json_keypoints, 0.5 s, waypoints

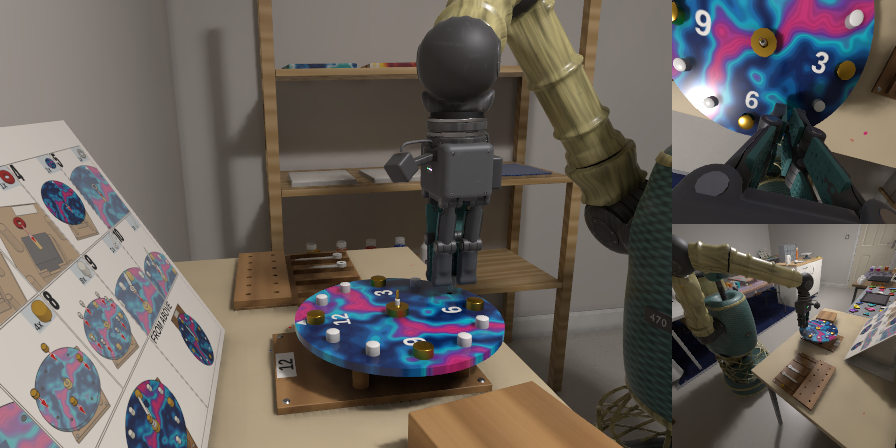R 629 98 87, -1 -1 -100, -9 -100 1, 7. Camera 889 598 284, -23 -94 -25, -97 24 -2
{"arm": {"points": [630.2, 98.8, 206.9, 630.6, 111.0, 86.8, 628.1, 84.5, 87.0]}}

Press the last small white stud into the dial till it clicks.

{"arm": {"points": [631.5, 97.9, 202.3, 631.8, 110.1, 82.2, 629.4, 84.1, 82.4]}}
